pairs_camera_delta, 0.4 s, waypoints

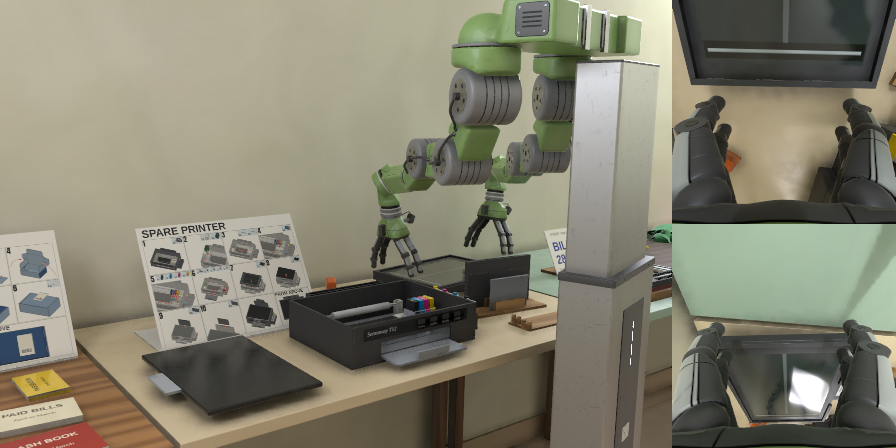R 494 74 2344, -11 99 8, 66 13 -74, 126, tips 19 -74 147, 18 74 147, -18 74 147, -18 -74 146. L 172 121 2067, 11 96 26, 66 13 -74, 126, tips 19 74 147, 18 -74 146, -18 -74 147, -18 74 147. Base. Camera 567, 0 -99 -17

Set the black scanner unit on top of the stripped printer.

R: position x=-1 y=+38 z=+7 thumb thumb_x=+0 thumb_y=+0 thumb_z=+0 index index_x=+0 index_y=+0 index_z=+0 middle middle_x=+0 middle_y=+0 middle_z=+0 ring ring_x=+0 ring_y=+0 ring_z=+0 | L: position x=+0 y=+38 z=+6 grip=-1 thumb thumb_x=+0 thumb_y=+0 thumb_z=+0 index index_x=+0 index_y=+1 index_z=+0 middle middle_x=+0 middle_y=+1 middle_z=+0 ring ring_x=+0 ring_y=-1 ring_z=+0 | base forward=+0 left=+0 turn_left=+0.0
